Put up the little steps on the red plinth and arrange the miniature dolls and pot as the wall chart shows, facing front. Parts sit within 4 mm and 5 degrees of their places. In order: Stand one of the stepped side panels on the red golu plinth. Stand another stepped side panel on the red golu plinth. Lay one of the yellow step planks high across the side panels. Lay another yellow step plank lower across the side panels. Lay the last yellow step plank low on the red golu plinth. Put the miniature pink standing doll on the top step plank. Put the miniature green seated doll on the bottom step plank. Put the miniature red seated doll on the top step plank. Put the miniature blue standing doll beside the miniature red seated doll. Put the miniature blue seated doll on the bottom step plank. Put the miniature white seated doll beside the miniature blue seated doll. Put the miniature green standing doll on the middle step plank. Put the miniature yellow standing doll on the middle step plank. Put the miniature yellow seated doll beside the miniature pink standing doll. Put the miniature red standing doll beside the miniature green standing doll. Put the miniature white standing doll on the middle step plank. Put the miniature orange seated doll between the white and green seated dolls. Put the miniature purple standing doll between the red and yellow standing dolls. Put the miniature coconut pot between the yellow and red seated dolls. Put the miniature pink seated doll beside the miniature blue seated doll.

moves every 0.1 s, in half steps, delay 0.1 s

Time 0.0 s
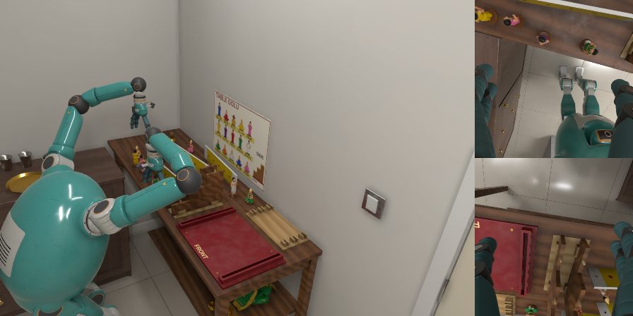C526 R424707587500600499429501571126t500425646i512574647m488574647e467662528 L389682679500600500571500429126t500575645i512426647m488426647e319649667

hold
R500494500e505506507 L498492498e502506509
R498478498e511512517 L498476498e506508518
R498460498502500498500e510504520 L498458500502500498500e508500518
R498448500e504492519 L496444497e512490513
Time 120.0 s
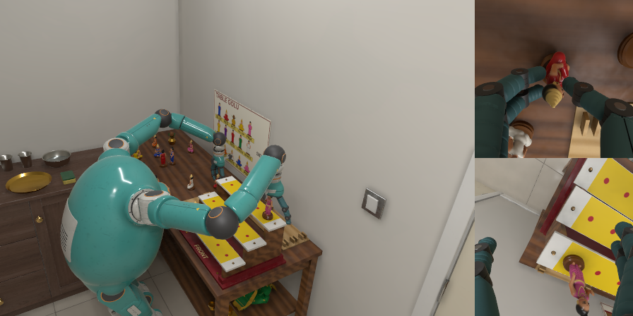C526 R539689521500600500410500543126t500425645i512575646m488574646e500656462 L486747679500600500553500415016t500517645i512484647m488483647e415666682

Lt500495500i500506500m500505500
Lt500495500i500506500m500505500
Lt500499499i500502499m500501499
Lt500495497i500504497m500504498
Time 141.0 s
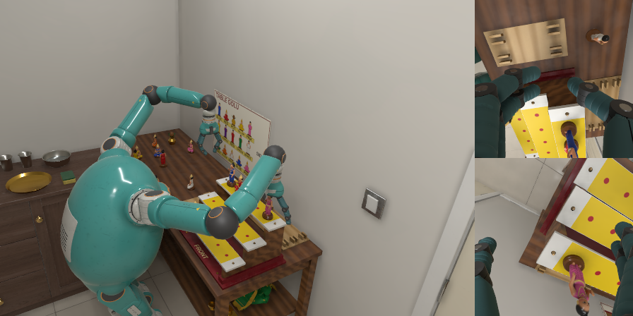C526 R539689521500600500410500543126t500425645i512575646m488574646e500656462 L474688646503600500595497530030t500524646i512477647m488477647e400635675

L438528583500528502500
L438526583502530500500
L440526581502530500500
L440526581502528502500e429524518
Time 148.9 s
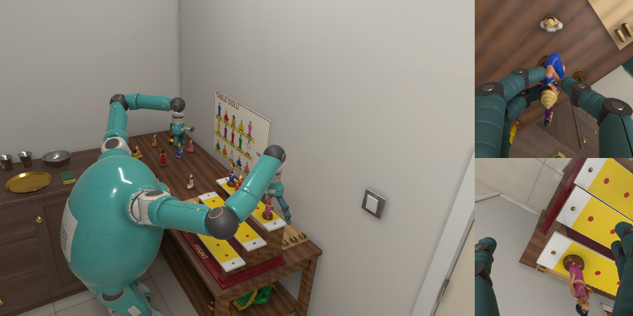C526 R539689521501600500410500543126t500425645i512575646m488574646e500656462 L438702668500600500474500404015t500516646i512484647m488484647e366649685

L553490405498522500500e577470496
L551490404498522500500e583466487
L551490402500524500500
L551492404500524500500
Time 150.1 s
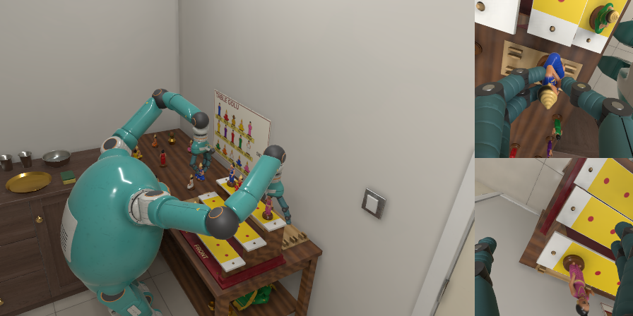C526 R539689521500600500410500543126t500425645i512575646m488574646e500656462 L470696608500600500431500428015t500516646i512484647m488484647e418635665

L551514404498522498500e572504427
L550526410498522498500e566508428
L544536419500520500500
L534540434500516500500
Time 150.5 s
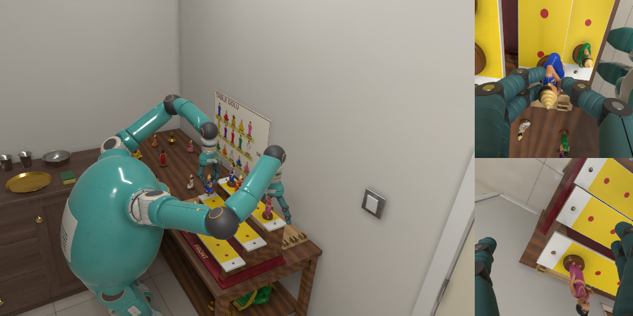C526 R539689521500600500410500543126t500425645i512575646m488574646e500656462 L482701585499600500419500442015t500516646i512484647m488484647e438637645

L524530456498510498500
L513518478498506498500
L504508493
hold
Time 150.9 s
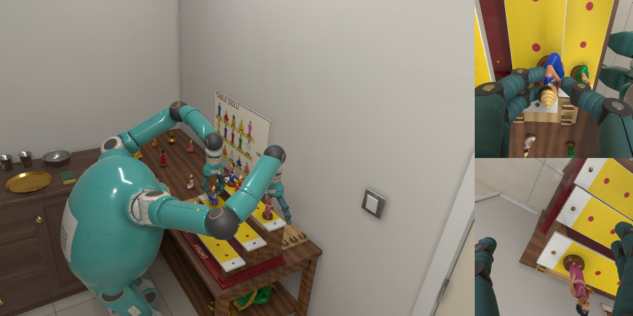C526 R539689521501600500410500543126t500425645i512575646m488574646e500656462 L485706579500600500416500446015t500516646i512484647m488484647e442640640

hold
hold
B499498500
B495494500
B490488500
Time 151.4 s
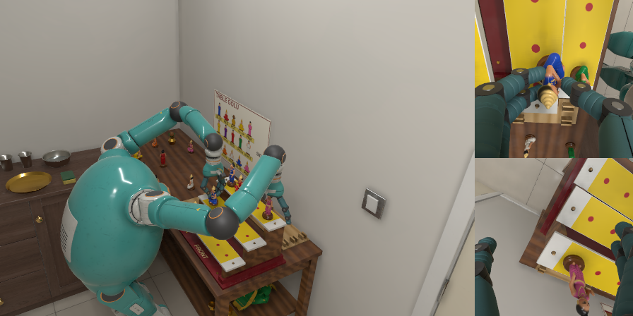C526 R539689521500600500410500543126t500425645i512575646m488574646e500656461 L485706578500600499416500446015t500516646i512484647m488484647e442640639

B485481500
B480476500
B476471499
B474468499
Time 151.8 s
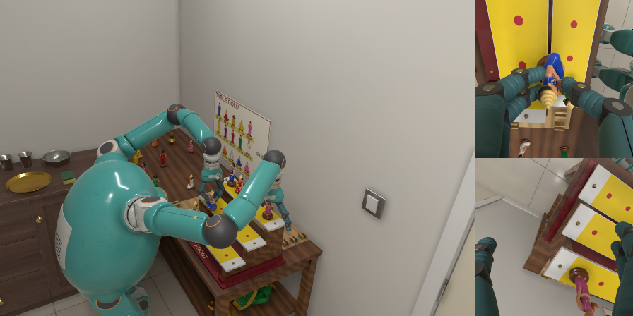C526 R538689510500600500410500543126t500425645i512575646m488574646e499656453 L484706567500600500416500446015t500516646i512484647m488484647e441640630

B472466500
B471465500
B472466500
B474468500
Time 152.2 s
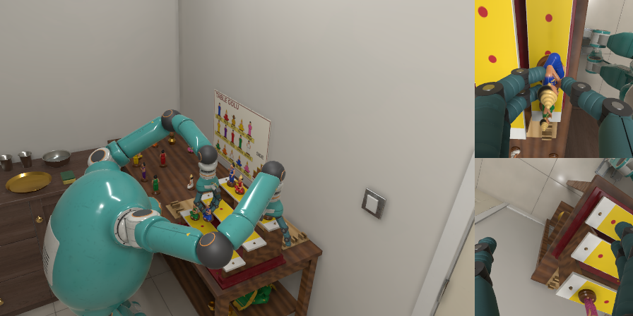C526 R535689490500600500410500543126t500425645i512575646m488574646e496656434 L482706548500600500416500446015t500516646i512484647m488484647e439640612

B476470500
B479474500
B483479499
B487485499
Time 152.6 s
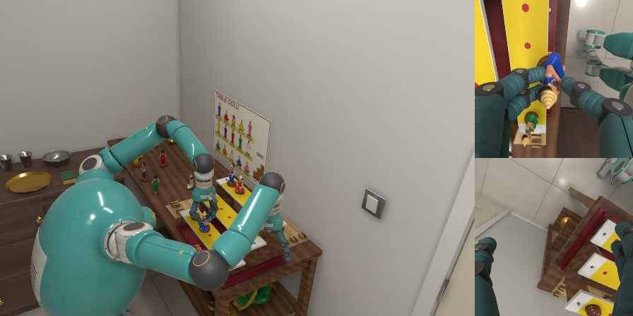C526 R533689472500600500410500543126t500425645i512575646m488574646e494656414 L480706530500600500416500446015t500516646i512484647m488484647e437640592

Li500509496 B492491500
L501500504
hold
hold
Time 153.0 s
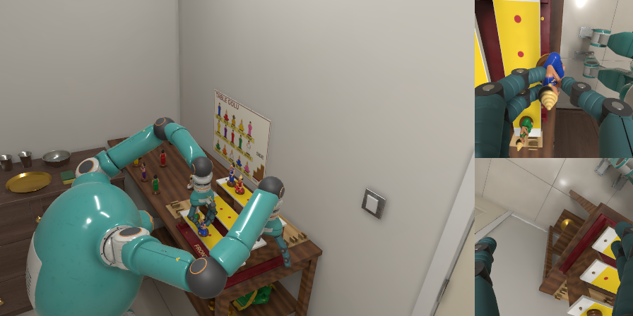C526 R533689470500600500410500543126t500425645i512575646m488574646e493656411 L479706527500600500416500446015t500516646i512484646m488484647e437640589

hold
hold
hold
hold
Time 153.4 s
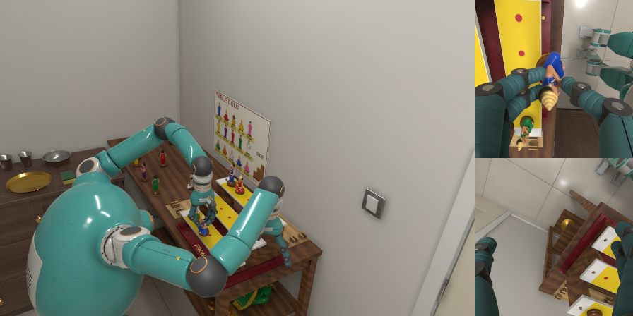C526 R533689470501600500410500543126t500425645i512575646m488574646e494656411 L479706527500600500416500446015t500516646i512484646m488484647e437640589

L507508506
L516518510500500502500
L527532516
L536544522499500504500
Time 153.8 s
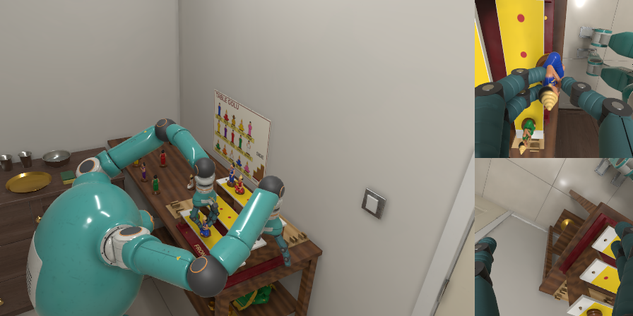C526 R533689470501600500410500543126t500425645i512575646m488574646e494656411 L482709529499600500416499447015t500516646i512484646m488484647e437641589

L539548527499502504500
L539548527501502504500
L534544522
L527538518500500502500
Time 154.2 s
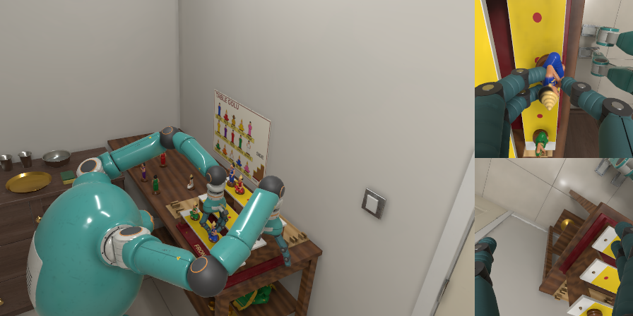C526 R533689470500600500410500543126t500425645i512575646m488574646e494656411 L490719534496600500415496447015t500516646i512484646m488484647e441650589

L518532512
L509528506
L502520500
L500516500
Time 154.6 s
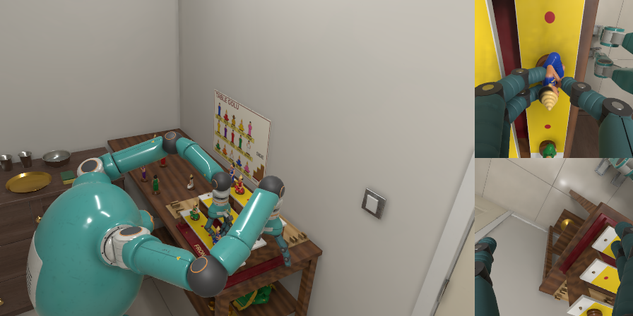C526 R533689470500600500410500543126t500425645i512575646m488574646e494656411 L493726536495600499415496447015t500516646i512484646m488484647e444655589

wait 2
L500504500t500492497i500506498m500507498
Lt500497499i500502499m500503499
Lt500501500i500499500m500499500
Lt500502500i500498500m500498500
Lt500503500i500497500m500496500
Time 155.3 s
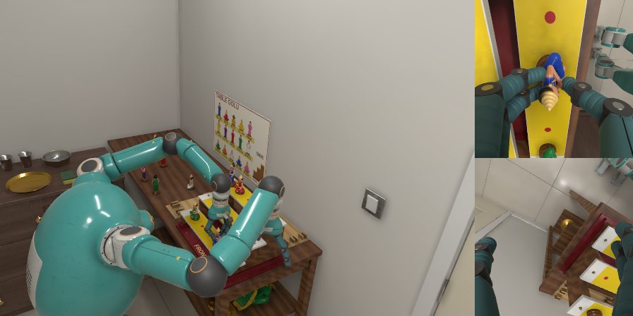C526 R533689470500600500410500543126t500425645i512575646m488574646e494656411 L493727536496600499415496447016t500517646i512484646m488484647e444656589

Lt500504500i500496500m500496500
Lt500508500i500493501m500492500
Lm500494500
Lt500504500
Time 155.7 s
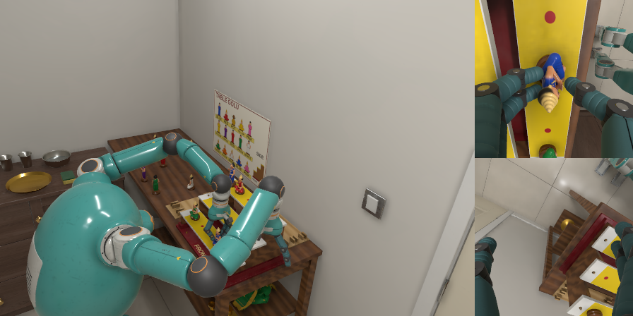C526 R533689470500600500410500543126t500425645i512575646m488574646e494656411 L493728536496600499415496447029t500524646i512478646m488477647e444656589

Li500498500
L500496500
L500484500
L500468500
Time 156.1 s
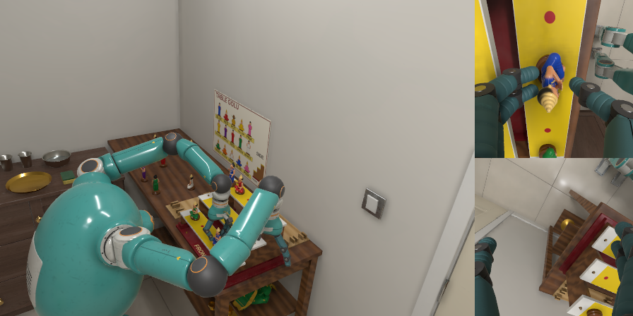C526 R533689470500600500410500543126t500425645i512575646m488574646e494656411 L493727536496600499415496447034t500526646i512476647m488475647e444656589

L500446500e491468494
L499432504
L495440513500492500500
L490460530500482502500
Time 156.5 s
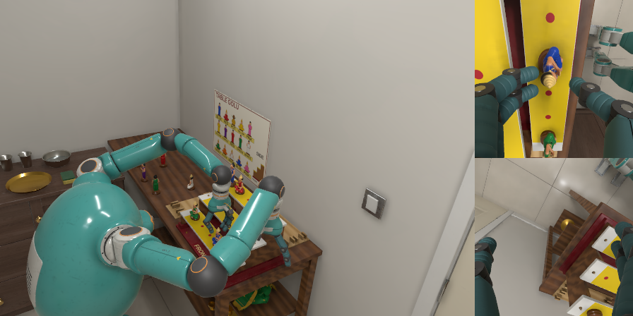C526 R533689470500600500410500543126t500425645i512575646m488574646e494656411 L493715537496600499415496447034t500526646i512475646m488475647e441649589

L482478557500468500500
L475490581500456500500
L470494596500448500500e446482570
L468494602500444500500e439480569
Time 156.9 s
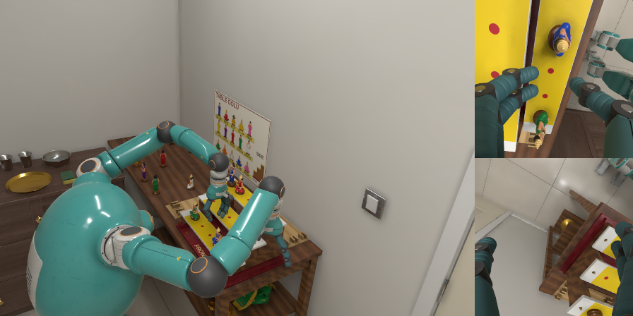C526 R533689470500600500410500543126t500425645i512575646m488574646e494656411 L489711551496600498433496426034t500526646i512475646m488475647e432645602

L468494602500444498500
L466494601500444500500
L466494603500442500500
L468494604502442500500
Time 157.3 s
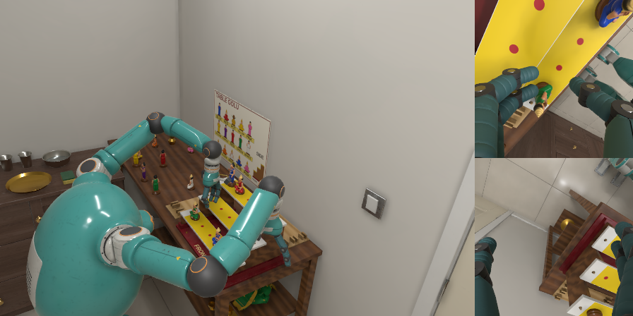C526 R533689470500600500410500543126t500425645i512575646m488574646e493656411 L483709570498600497464496407034t500526646i512475646m488475647e422643613

L468494604502444500500e436494542
L468494602502444500500e437494536
L468494602502444500500e438496532
L468494602502444500500e441500528
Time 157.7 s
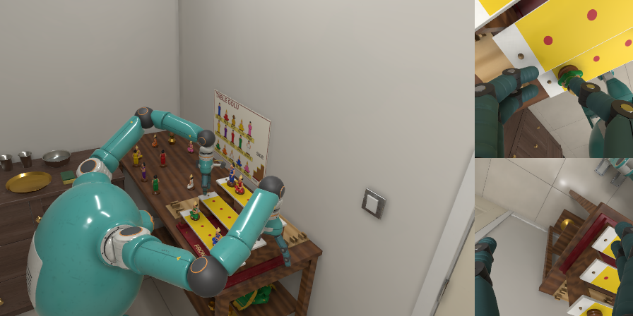C526 R533689470500600500410500543126t500425645i512575646m488574646e494656411 L476708593499600497507497400034t500526646i512475646m488475647e407642623

L468494604500442500500e446504525
L466500603500442500500e450508522
L466506601502444500500e455508519
L468510602502444500500e462510516
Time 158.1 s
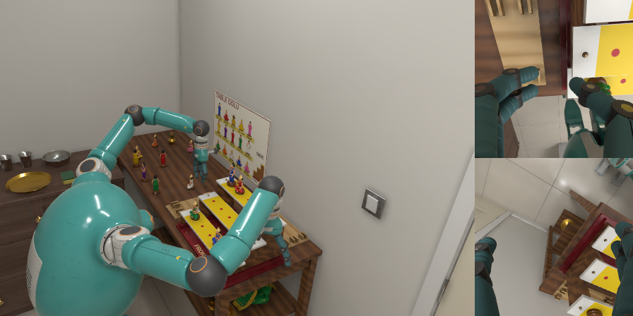C526 R533689470500600500410500543126t500425645i512575646m488574646e494656411 L468708618500600497554497416034t500526646i512475646m488475647e392644630

L469514600502444500500
L467526599502446500500
L469534598502446500500
L471536598502446500500
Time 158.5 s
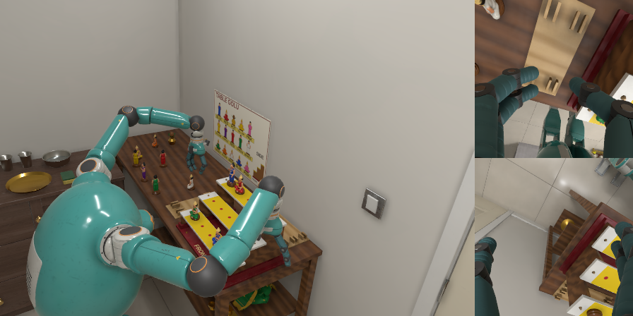C526 R533689470500600500410500543126t500425645i512575646m488574646e493656411 L461712640501600499583498445034t500526646i512475646m488475647e386647633

L472536596502446500500
L470536594502448500500e498516508
L470536592500448500500
L474530584500452500500
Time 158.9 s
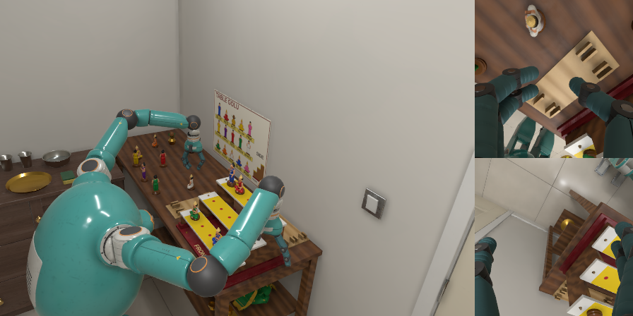C526 R533689470501600500410500543126t500425645i512575646m488574646e493656411 L456719658500600500597499477034t500526646i512475646m488475647e385651634

L481522563502466500500
L488516538502478500500
L494508517
L499502506
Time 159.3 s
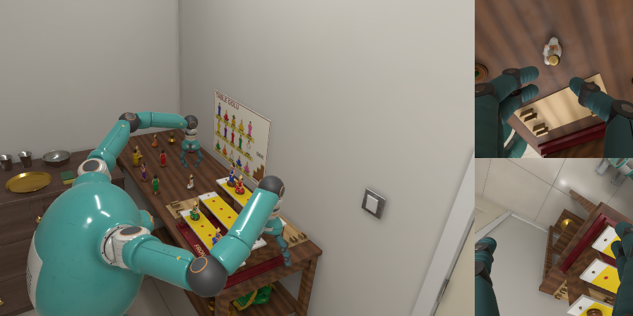C526 R533689470501600500410500543126t500425645i512575646m488574646e494656411 L451724673500600500600500506034t500526646i512475646m488475647e387655636

hold
hold
L502514498t500499500i500501500m500501500
L502532498
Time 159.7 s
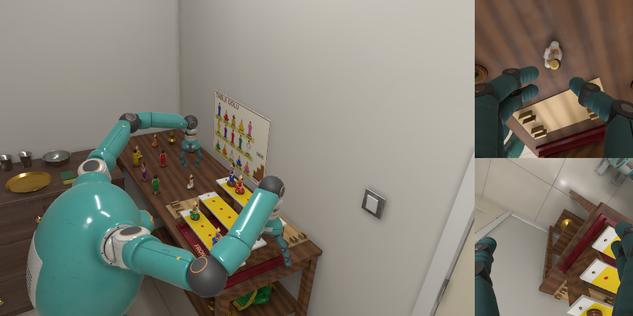C526 R533689470500600500410500543126t500425645i512575646m488574646e494656411 L451725673501600500600499506034t500526646i512475646m488475647e387655636

L504554499
L504566501
L502570500
L502564500
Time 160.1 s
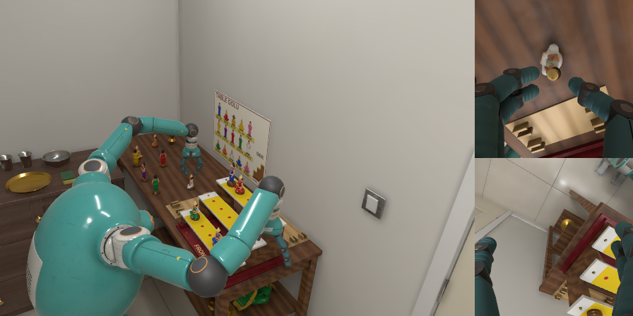C526 R533689470500600500410500543126t500425645i512575646m488574646e494656411 L452739673500600500600500506032t500525646i512476646m488476647e389661637

L502552500
L500538500
L500520500
hold
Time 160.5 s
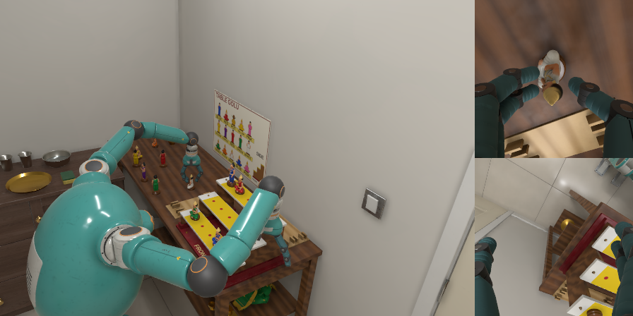C526 R533689470500600500410500543126t500425645i512575646m488574646e494656411 L452747673500600500600500506032t500525646i512476646m488476647e390665638

hold
hold
Lt500494500i500505500m500505500
hold
Lt500494500m500505500
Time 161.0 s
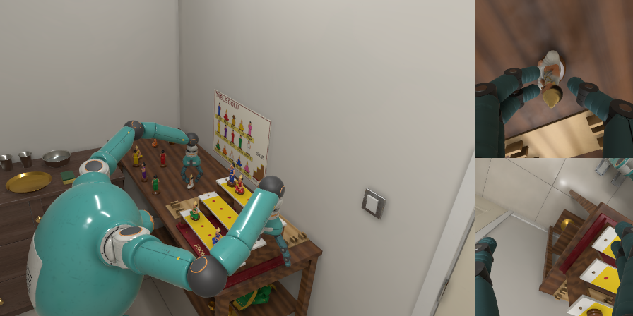C526 R533689470500600500410500543126t500425645i512575646m488574646e494656411 L452747673500600500600500506025t500521646i512479646m488479647e390665638

Lt500494500i500505500m500505500
Lt500494500i500505500m500505500
Lt500494500m500505500
Lt500494500i500505500m500505500
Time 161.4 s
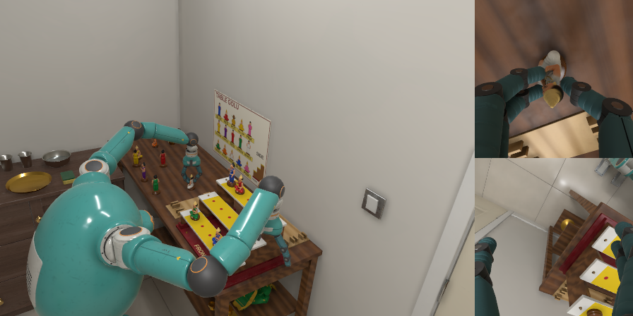C526 R533689470500600500410500543126t500425645i512575646m488574646e494656411 L452747673500600500600500506015t500515646i512484647m488483647e390665638

Li500505500m500506500
Lt500497498i500502499m500502499
Lt500493497i500504498m500505498
Lt500489494i500507496m500508496
Lt500488495i500508497
L500492500t500488495i500508497m500509497
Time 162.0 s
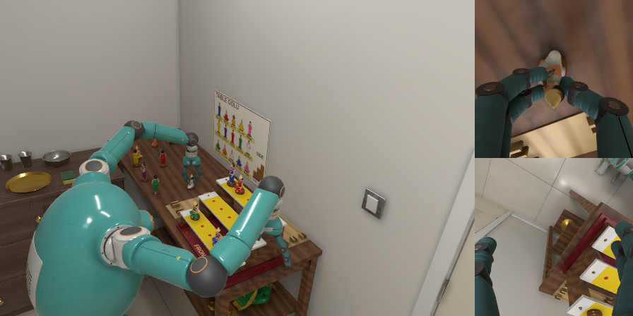C526 R533689470500600500410500543126t500425645i512575646m488574646e494656411 L452747673500600500600500506010t500513646i512485646m488486647e390665638

L500478500e501484496
L499456494m500509497
L499436484500498500500
L496436462500494502500
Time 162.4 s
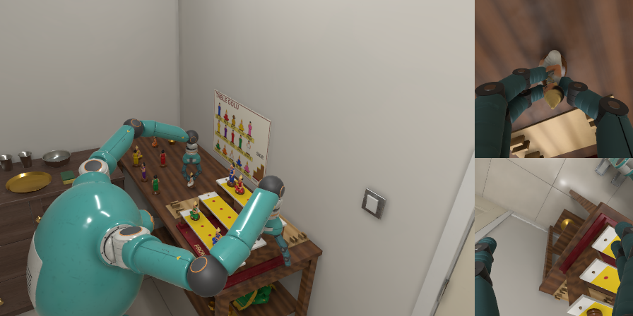C526 R533689470501600500410500543126t500425645i512575646m488574646e493656411 L452742673501600500600499506010t500512645i512486646m488485647e389662637

L498446434500490500500
L496456413500486500500
L496458403498484500500
L496460401498484500500
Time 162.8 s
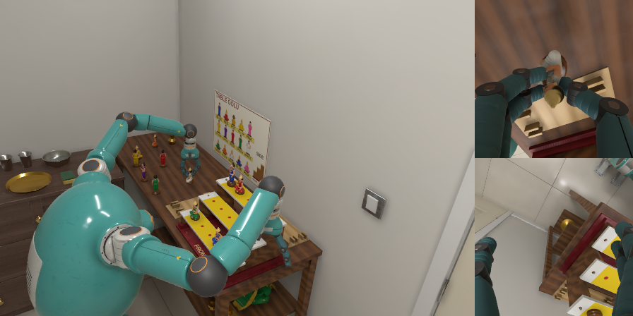C526 R533689470500600500410500543126t500425645i512575646m488574646e493656411 L451730660500600501599500513010t500512645i512486646m488485647e382654636

L497460399498486502500e480468488
L496458401500484502500e484466487
L496458401500484500500e488470487
L496456401498484500500e497472487
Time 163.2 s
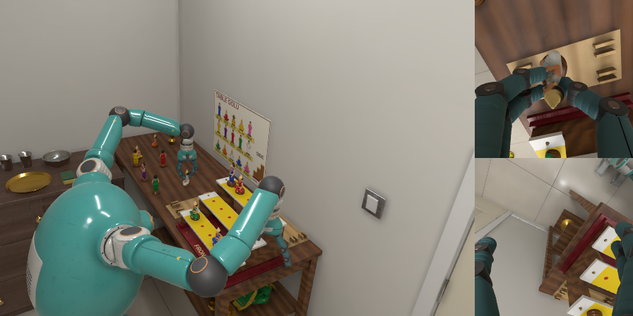C526 R533689470500600500410500543126t500425645i512575646m488574646e494656411 L450721638500600500597500524010t500512645i512486646m488485647e377647634

L496460401498484502500e503472486
L499460400498484500500e507472485
L497458399498486500500e512470482
L496458401498486500500e515466479
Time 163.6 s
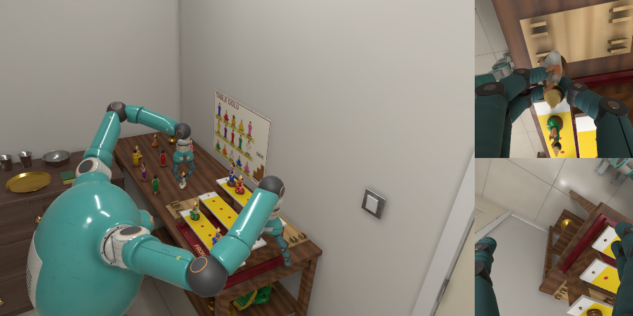C526 R533689470500600500410500543126t500425645i512575646m488574646e493656411 L449712616500600500594499535010t500512645i512486646m488485647e377640631

L496458401498484500500
L499458400498484500500
L501464398500484502500
L511472398500482502500
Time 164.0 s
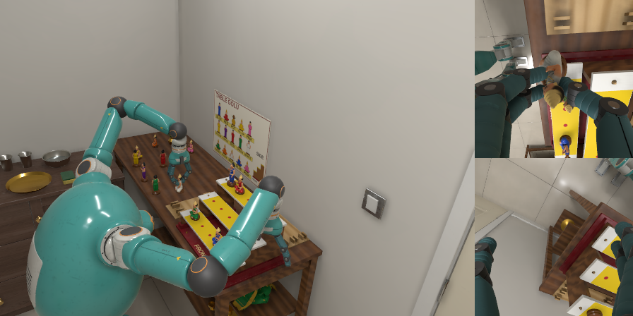C526 R533689470501600500410500543126t500425645i512575646m488574646e494656411 L448703595501600500589499546010t500512645i512486646m488485647e381633626

L523484399498482500500e559460453
L537500402498480500500e571462445
L548514408498480500500e582474442
L559526414498480500500e586486440
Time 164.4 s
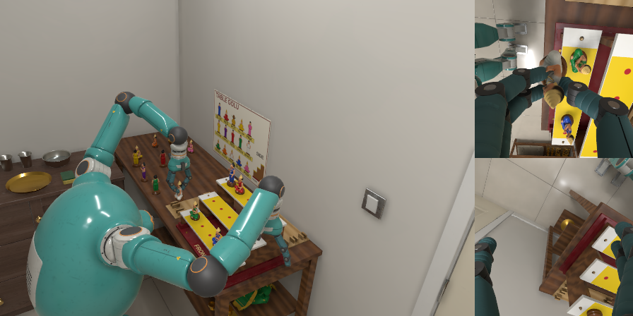C526 R533689470501600500410500543126t500425645i512575646m488574646e494656411 L453700573500600501582500558010t500512645i512486646m488485647e394624615

L564534419498480500500e589496437
L563532423498482500500e583502436
L560532427498482500500
L550528439500486498500
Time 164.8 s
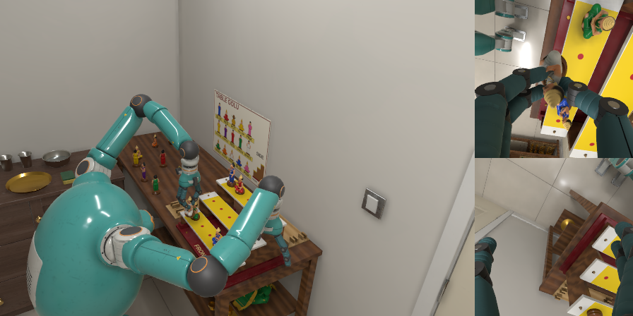C526 R533689470501600500410501543126t500425645i512575646m488574646e493656411 L466706554499600500572500569010t500512645i512486646m488485647e413622601

L535518458500490498500
L519510477
hold
L500500500
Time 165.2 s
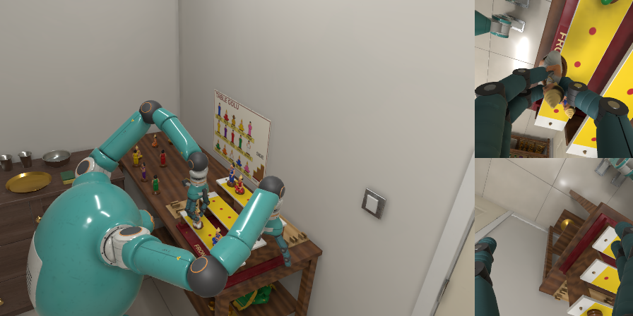C526 R533689470500600500410500543126t500425645i512575646m488574646e493656411 L474711544500600500566500575010t500512645i512486646m488485647e423625592

hold
hold
L509508506500498500500
L518518514500496500500
